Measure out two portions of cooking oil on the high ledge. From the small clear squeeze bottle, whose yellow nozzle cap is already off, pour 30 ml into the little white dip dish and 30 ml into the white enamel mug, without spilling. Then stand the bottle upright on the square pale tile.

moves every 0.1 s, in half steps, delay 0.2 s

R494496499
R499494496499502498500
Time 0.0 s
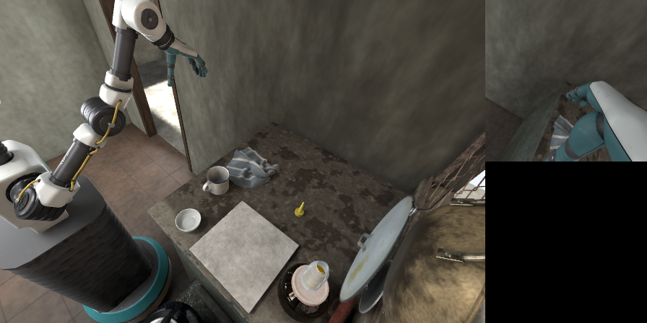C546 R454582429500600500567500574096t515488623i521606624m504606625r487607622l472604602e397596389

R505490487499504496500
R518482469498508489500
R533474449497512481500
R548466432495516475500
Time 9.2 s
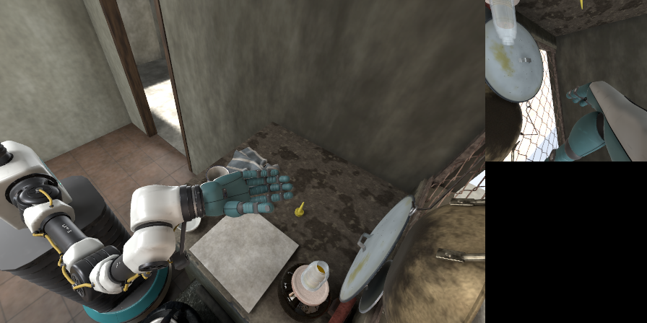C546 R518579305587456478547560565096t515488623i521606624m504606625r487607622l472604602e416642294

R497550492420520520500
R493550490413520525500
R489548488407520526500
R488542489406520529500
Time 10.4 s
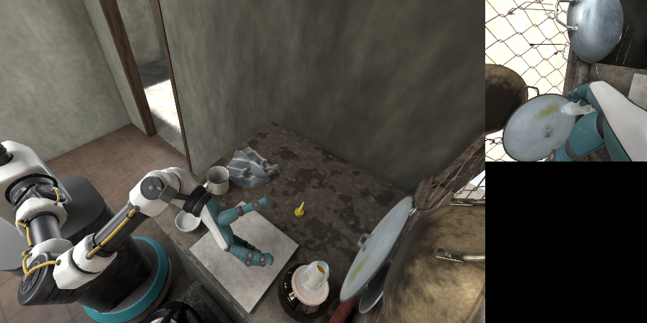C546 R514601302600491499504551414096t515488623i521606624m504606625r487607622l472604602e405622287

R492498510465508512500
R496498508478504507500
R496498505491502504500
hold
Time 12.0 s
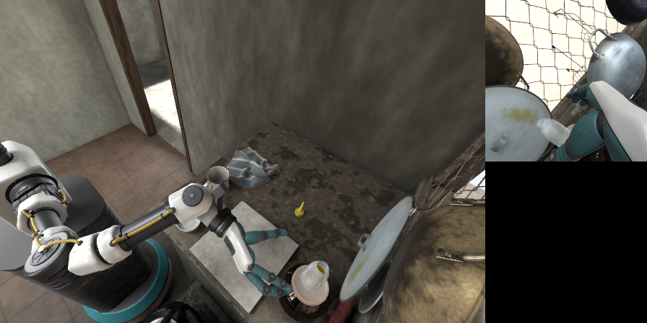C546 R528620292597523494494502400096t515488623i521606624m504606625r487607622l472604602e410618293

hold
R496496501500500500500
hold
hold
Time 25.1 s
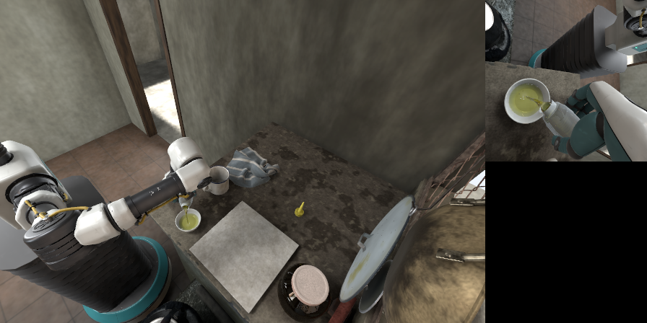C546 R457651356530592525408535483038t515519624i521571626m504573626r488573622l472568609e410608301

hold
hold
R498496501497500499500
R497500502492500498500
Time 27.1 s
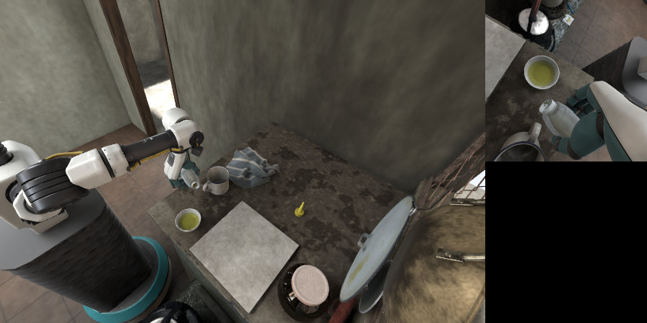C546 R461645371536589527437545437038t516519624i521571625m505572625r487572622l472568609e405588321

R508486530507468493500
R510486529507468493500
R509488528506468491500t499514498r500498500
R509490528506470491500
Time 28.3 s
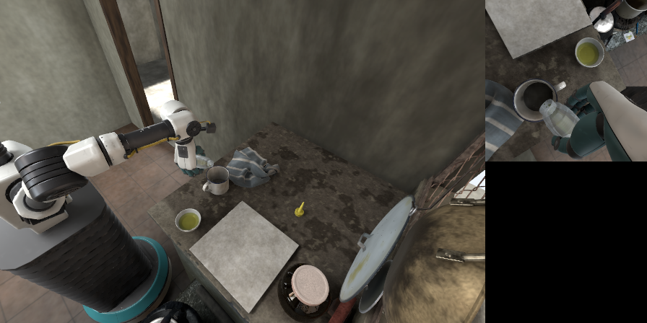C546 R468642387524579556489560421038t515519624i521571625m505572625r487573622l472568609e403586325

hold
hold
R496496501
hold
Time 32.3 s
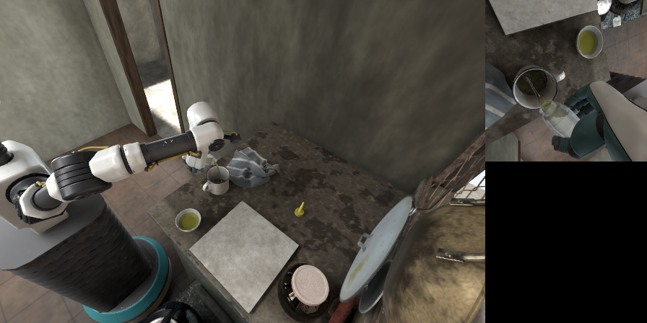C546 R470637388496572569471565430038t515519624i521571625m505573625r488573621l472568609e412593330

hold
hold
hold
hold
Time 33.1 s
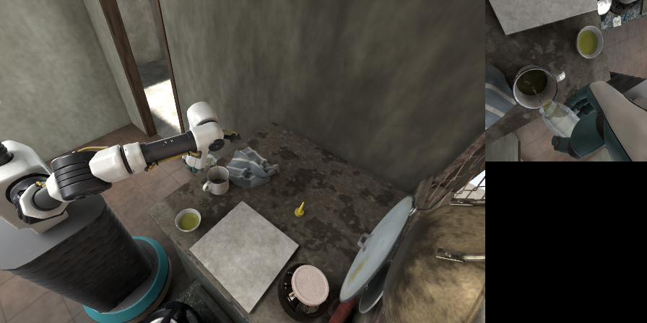C546 R470637388496572569471565430038t515519624i521571625m505573625r488573621l472568609e412593330

hold
hold
hold
hold
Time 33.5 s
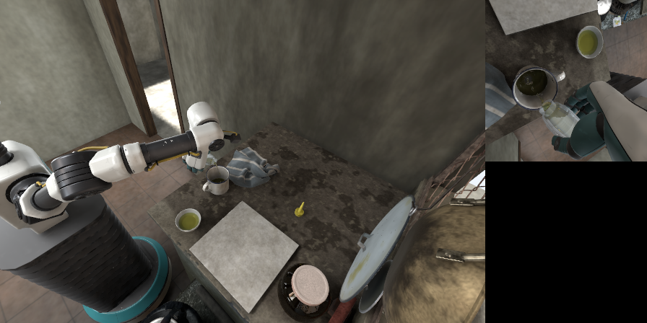C546 R470637388496572569471565430038t515519624i521571625m505573625r488573621l472568609e412593330

hold
hold
hold
hold
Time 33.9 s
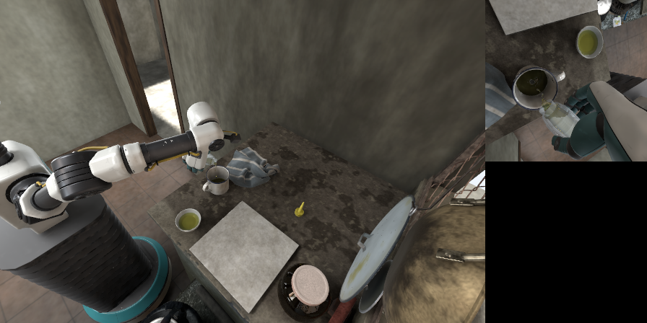C546 R470637388496572569471565430038t515519624i521571625m505573625r488573621l472568609e412593330

hold
hold
hold
R496498501499500498500
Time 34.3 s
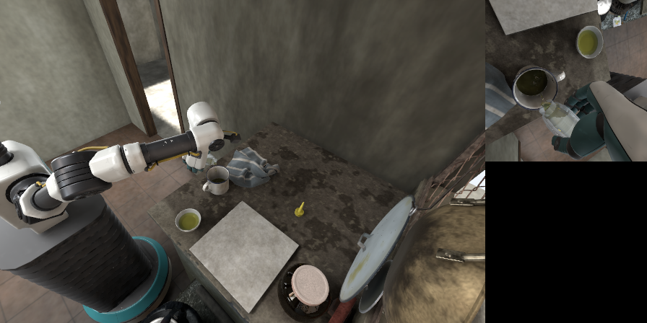C546 R470637388496572569471565430038t515519624i521571625m505573625r488573621l472568609e412593330

R496500501498500494500
R493500500494500487500
R493502500493500483500t500515497m499496499r500498500
R491502501492500481500
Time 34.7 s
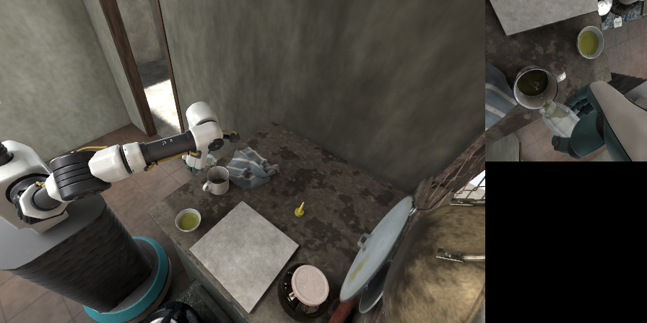C546 R470638388498574568473565429038t515519624i521571625m505573625r488573621l472568609e411592329

R494504502492500481500
R494502502493500483500
R496502501495500489500
hold
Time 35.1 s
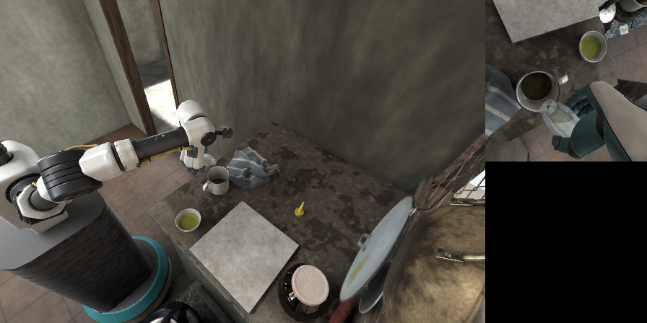C546 R469639388507576564481564426038t515519624i521571625m503573625r488573622l472568609e408589327

R497498499499500498500
hold
hold
R499494491495502496500
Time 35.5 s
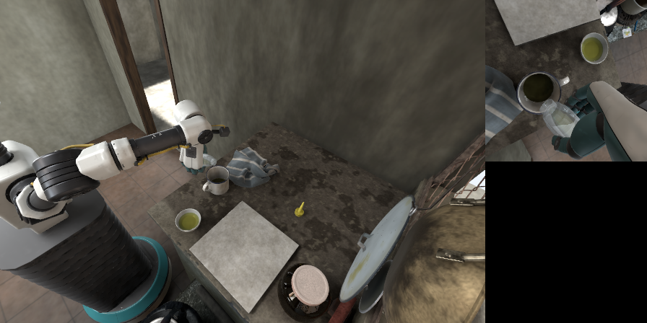C546 R469640388509577563482564425038t515519624i521571625m503573625r487573622l472568609e408589327

R503490479491506494500
R508486466485510488500
R512484453482514483500
R518486444478516481500
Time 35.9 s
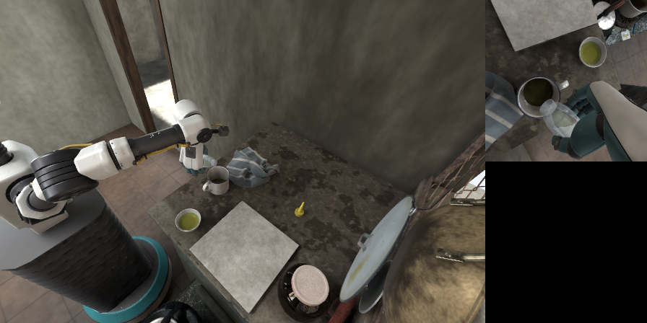C546 R471639384514580559482560422038t515519624i521571625m503573625r487573622l472568609e407588326

R521486438475518481500
R522488437472518480500
R524490436471520478500
R525494437470520477500
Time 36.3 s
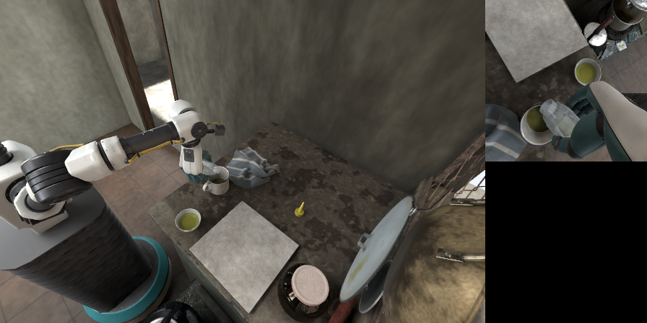C546 R475637374528584546481552417038t515519624i521571625m503573625r487573622l472568609e405588324

R525498437470520477500
R526502439471518478500
R528504438473518477500
R529508439473518477500
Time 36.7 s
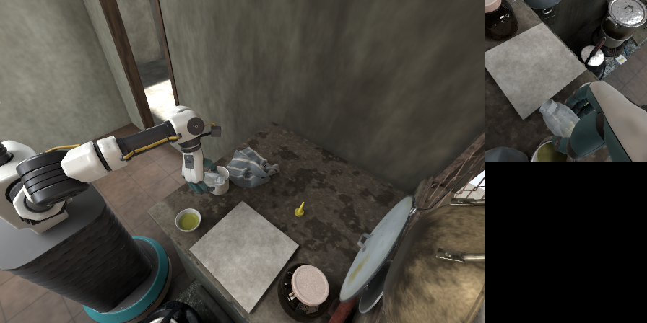C546 R482637359547585522476537410038t515519624i521571625m503573625r487573622l472568609e404587323

R530510441472520476500
R530512441472520476500
R530512441472518476500
R530514441472518476500
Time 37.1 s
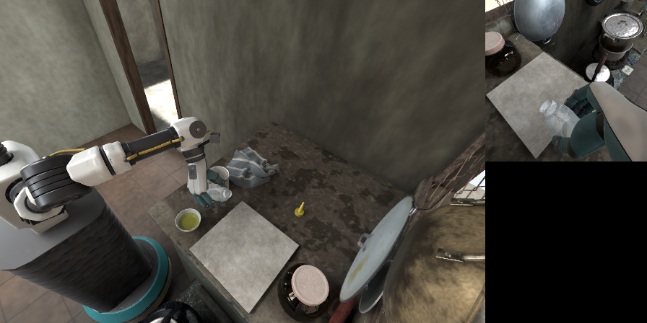C546 R489639346562579500469524408038t515519624i521571625m503573625r487573622l472568609e406589322

R530516441472518476500
R529516439473516475500
R529516439473516475500
R528516438473516475500t499514498m501495499r500497499
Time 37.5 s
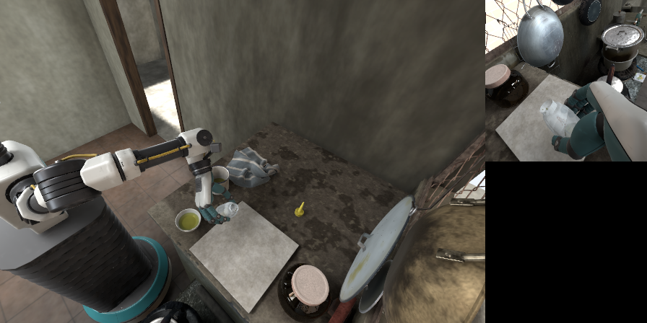C546 R496642334572566479462513408038t515519624i521571625m503573625r487573622l472568609e410593322

R528518438472516473500
R526518439472514473500
R525518440473512475500
R522520439474512476500
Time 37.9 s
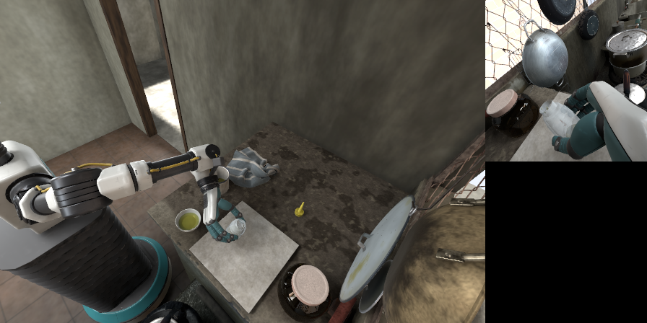C546 R502646321579547462454504411038t515519624i521571625m504573625r487573621l472568609e415599322

R519522446477510477500
R511524459483508482500
R507522474489504488500
R501518487494502494500
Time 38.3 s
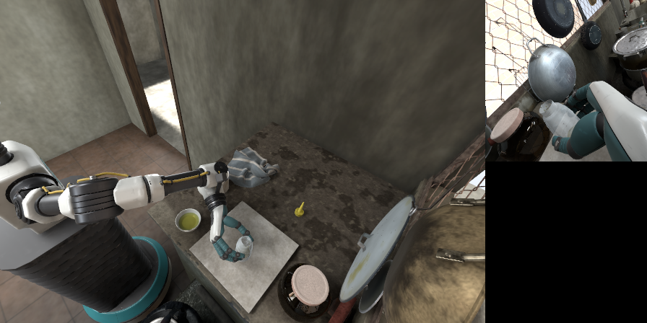C546 R507650310582529450449498414038t515519624i521571625m504573625r487573621l472568609e419606322

R498514497
hold
R496500501
hold
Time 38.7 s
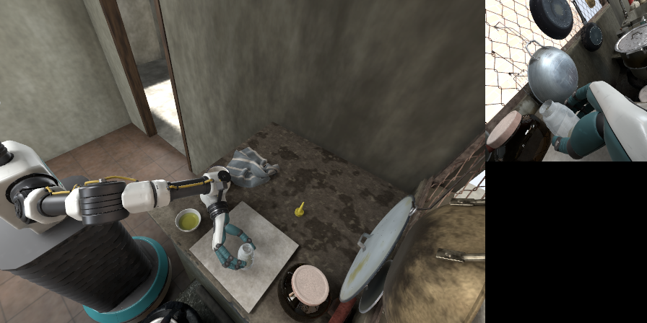C546 R508653309582525449448497415038t515519624i521571625m504573625r487573621l472568609e421609323

hold
hold
R496488501
R495480503503500501500
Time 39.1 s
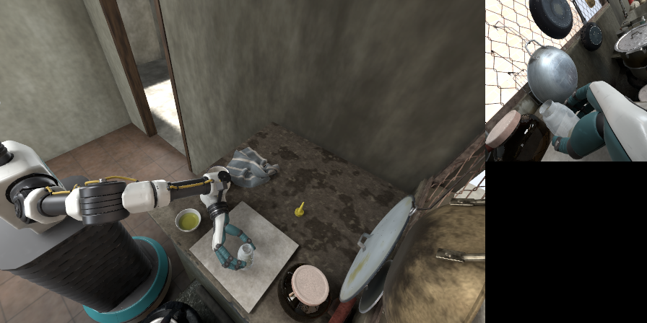C546 R508653309582526449448497415038t515519624i521571625m504573625r487573621l472568609e421609323

R492472513505498504500
R487468523508498509500
R480468538514494514500
R476468550521492520500t501515497r501498500
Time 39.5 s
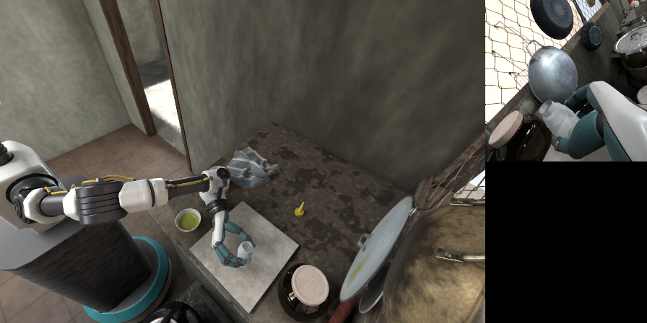C546 R507650311582529451449498414038t515519624i521571625m504573625r487573621l472568609e419606322

R471472558525488522500
R469472562524488525500
R468476563527486525500
R468474563527486525500
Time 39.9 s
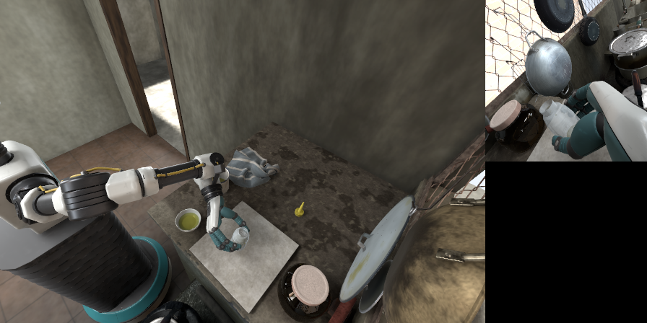C546 R502646321579547461454504411038t515519624i521571625m504573626r488573622l472568609e415599322

R465476562527484525500
R464476561527484525500
R464478561527484525500
R465478560527484523500
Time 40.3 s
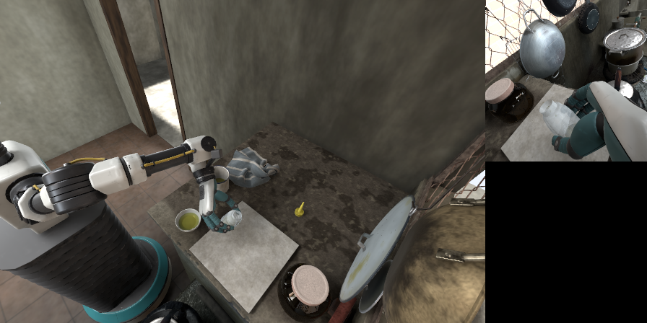C546 R496642334572566479462513409038t515519624i521571625m504573626r488573622l472568609e410593322

R464478561527482523500
R464478561527482523500
R463480559527482523500
R464482561527482523500
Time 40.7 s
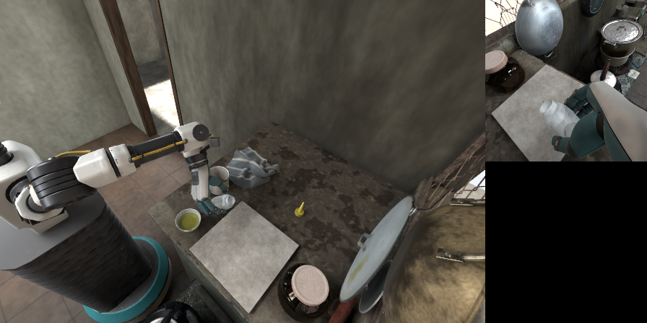C546 R489639346562578499469523408038t515519624i521571625m504573626r488573622l472568609e406589323

R465484560527482523500
R465488560527482523500
R466490561527480523500
R468492563527480523500
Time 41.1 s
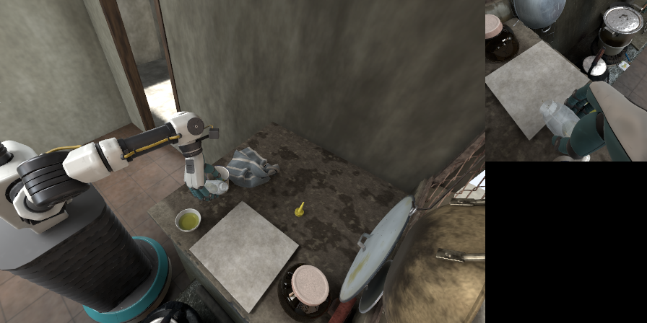C546 R482637359549585520475536410038t515519624i521571625m504573626r488573622l472568609e404587323

R469496562526482521500
R469500564526482521500
R470504563528482520500
R473506564528482520500
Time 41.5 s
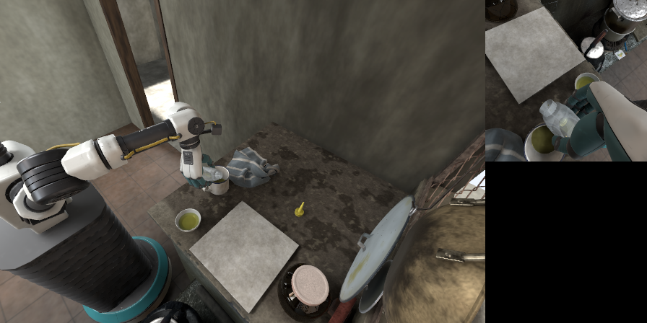C546 R476637371533586540480548414038t515519624i521571625m504573626r488573622l472568609e404587324

R476508557527482518500
R477508552524484518500
R480506542519488514500
R485504532512492511500
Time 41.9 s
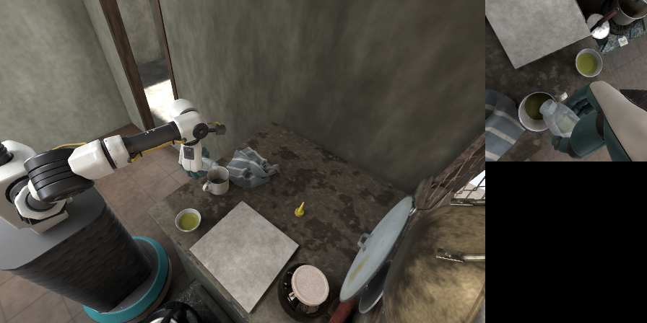C546 R471639383517580557483560422038t515519624i521571625m504573626r488573622l472568609e406588326

R491500518506494506500
hold
hold
R496496498
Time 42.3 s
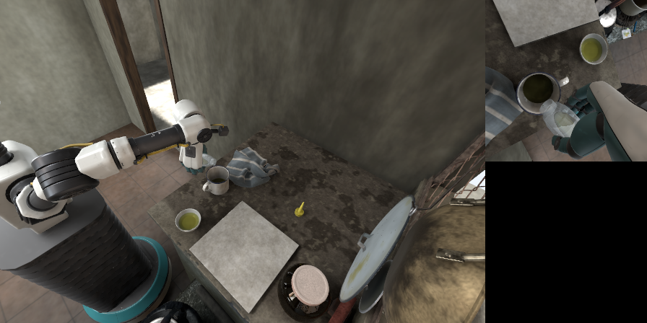C546 R469640388510578562483563424038t515519624i521571625m504573626r488573622l472568609e407589327

hold
hold
hold
hold
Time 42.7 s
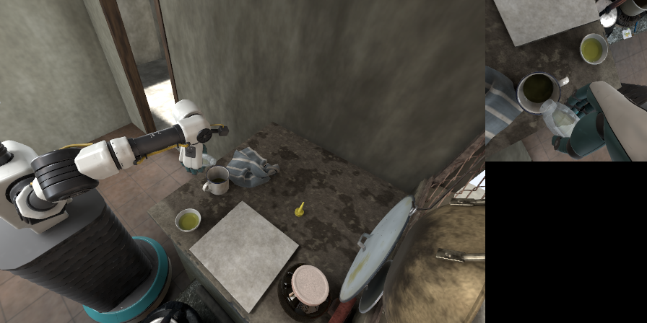C546 R469640388510578562483563424038t515519624i521571625m504573626r488573622l472568609e407589327

hold
hold
R497494499502500503500
R499494498504500507500
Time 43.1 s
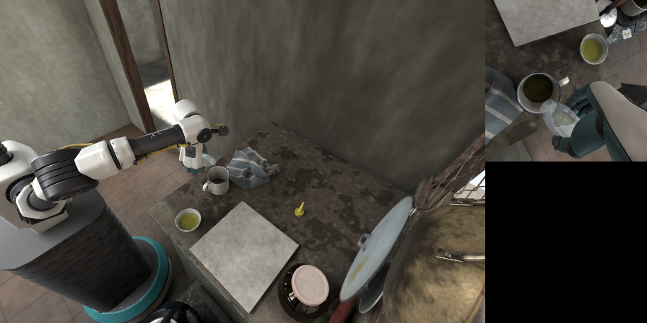C546 R469640388510578562483563424038t515519624i521571625m504573626r488573622l472568609e407589327

R501492497505500511500
R502490499507500514500
R502490499507500514500
R500490500507500514500
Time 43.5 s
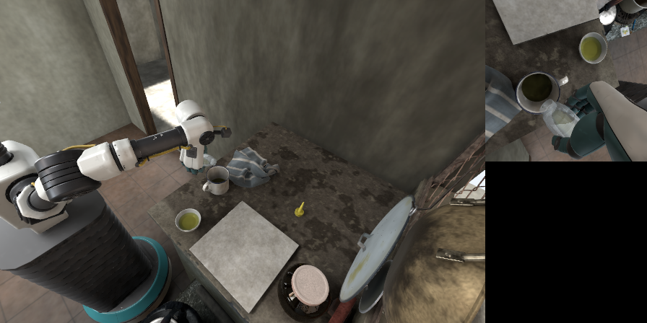C546 R469639387505576565479564426038t515519624i521571625m504573626r488573622l472568609e409590328

R499492498506500513500
R497492499505500511500
R497494499503500508500
R497494499502500506500
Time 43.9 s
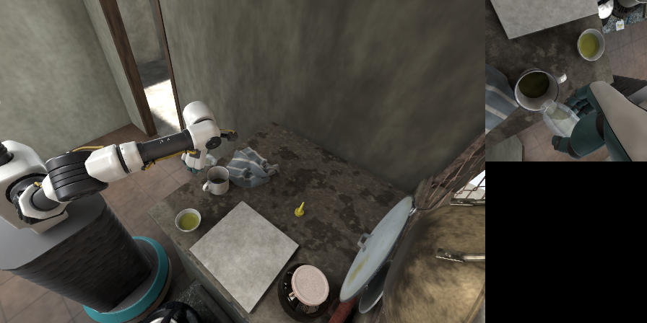C546 R470638387498573568473565429038t515519624i521571625m504573626r488573622l472568609e411592329

R497494499502500503500
R497494499502500503500
hold
hold
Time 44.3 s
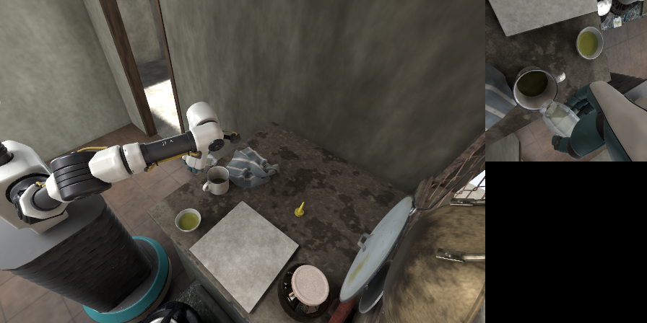C546 R470637387496572569471565430038t515519624i521571625m504573626r488573622l472568609e412593330

hold
hold
Rt501514497m500495498r499497499
hold
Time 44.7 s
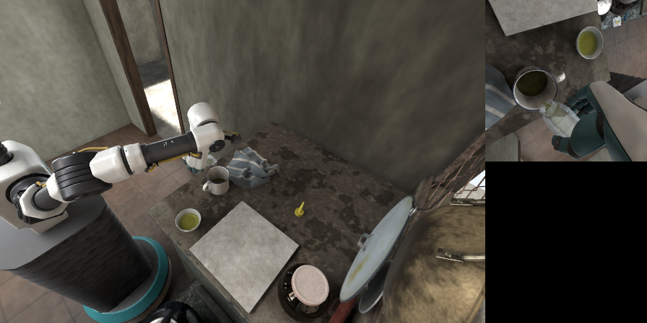C546 R470637387496572569470565430038t515519624i521571625m504573626r488573622l472568609e412593330

hold
hold
hold
hold
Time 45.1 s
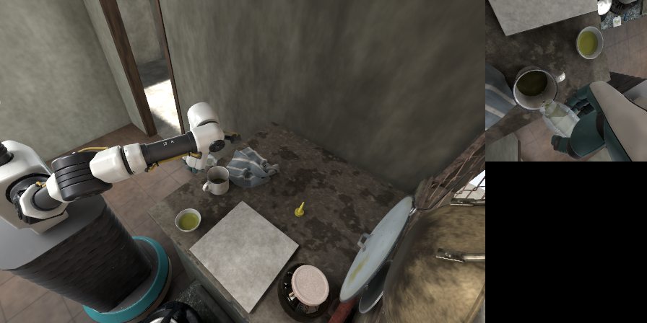C546 R470637387496572569470565430038t516519624i521571625m504572625r487572621l472568609e412593330

hold
hold
hold
hold
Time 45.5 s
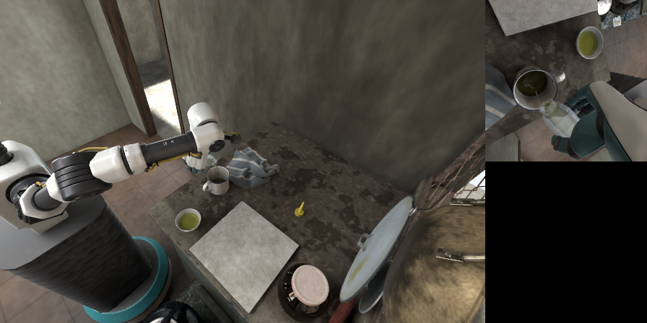C546 R470637387496572569470565430038t516519624i521571625m504572625r487572621l472568609e412593330

R496498501497500495500
R494500502495500489500
R493502500492500481500t499514498
R492502496490502478500
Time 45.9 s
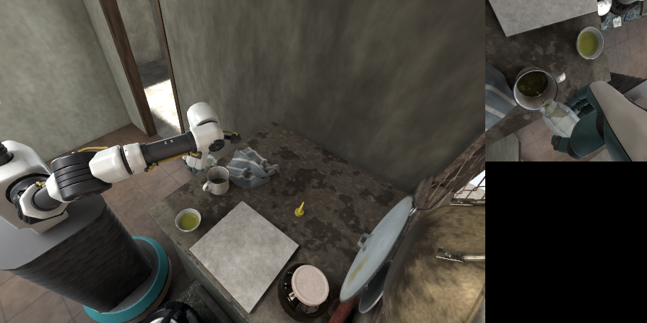C546 R470638387498573568472565429038t516519624i521571625m504572625r487572621l472568609e411592329

R497500485486504476500
R503496472480508475500
R511492456476512475500
R517488443473516475500
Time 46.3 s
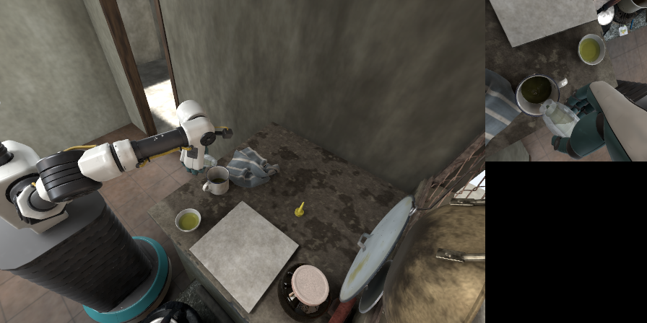C546 R471639385511578561480562424038t516519624i521571625m504572625r487572621l472568609e408589326

R521486435472518476500
R522488432472520476500
R523492434470520477500
R526494434470520477500
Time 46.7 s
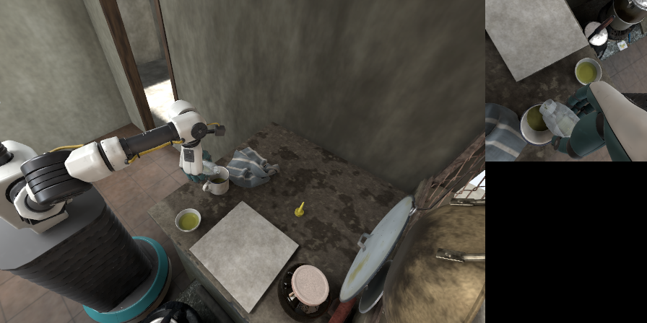C546 R476637372530584544481551416038t515519624i521571625m504572625r487572621l472568609e405587323

R527498436470520477500
R527502436472520476500
R529506435472520476500
R530508437472520476500
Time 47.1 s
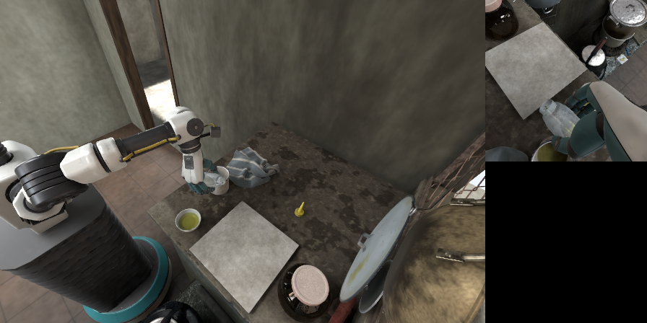C546 R481637360546585525477539411038t515519624i521571625m504572625r487572621l472568609e404587322

R531510438470520477500t498514498r501498500
R532512440470520477500
R532514440472520476500
R534516439470518474500
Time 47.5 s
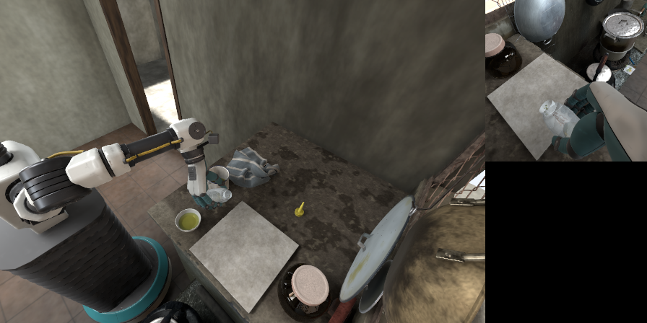C546 R489640345563578500469524408038t514519624i521571625m504572625r487573622l472568609e406590321

R531516438470518474500
R531516438470518474500t501515497
R530516437472518473500
R530518437472516473500
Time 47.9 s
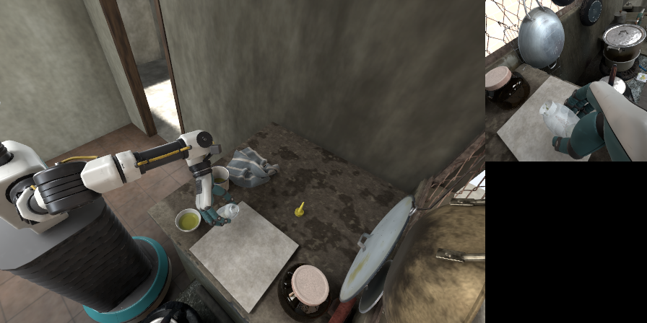C546 R496643333573564478461512409038t514519624i521571625m504573625r488573622l472568609e410594322

R529520435472516473500
R527520436472514473500
R525520437472514473500
R521520442473512475500
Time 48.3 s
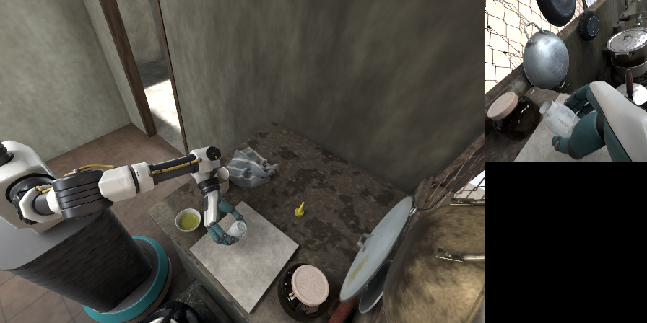C546 R503646319580545460454503411038t514519624i521571625m504573625r488573622l472568609e415601322

R515522454479508480500
R509524467486506486500
R502522482
R498516494498502497500
